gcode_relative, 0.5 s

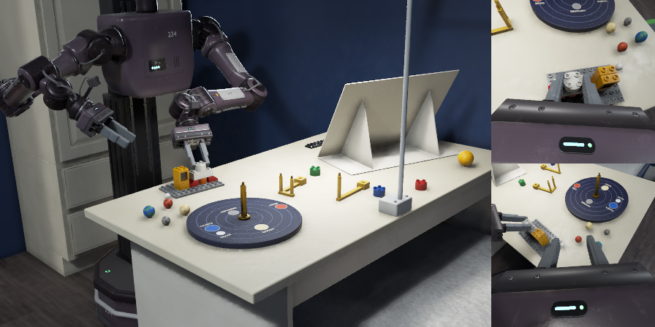R 514 -400 182, 62 53 -58, 65 -76 0, 45. L 522 -177 66, 72 -29 -63, -36 -93 1, 30. Base. Camera 1848 -1189 604, -71 63 -31, 67 74 -3

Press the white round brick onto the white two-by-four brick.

T1 G91 G1 X0.5 Y-0.2 Z-0.4
T2 G91 G1 X2.1 Y-1.5 Z8.7 A0.0 B0.0 C0.0 S0.3
